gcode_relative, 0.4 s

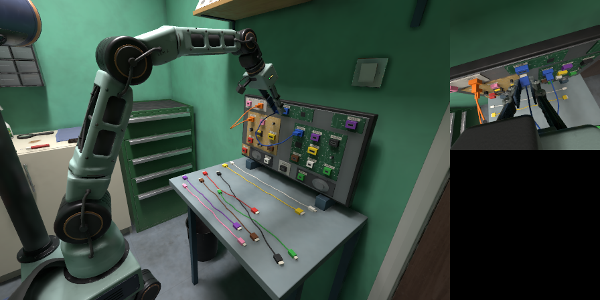R 686 -82 348, 64 -12 -76, -15 -99 2, 22. Base. Camera -14 -516 488, 65 67 -37, 72 -69 2

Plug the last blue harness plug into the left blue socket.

G91 G1 X11.4 Y-1.2 Z0.0 A0.3 B-0.6 C-0.1 S0.1
